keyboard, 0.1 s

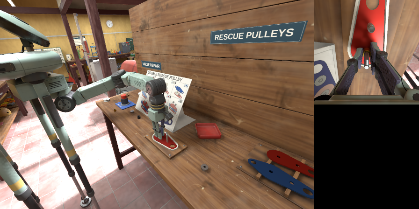R -20 431 575, 0 100 1, -74 1 -67, 16. Base. Camera 467, -4 42 91, 100 8 0

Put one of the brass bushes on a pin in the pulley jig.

> z12
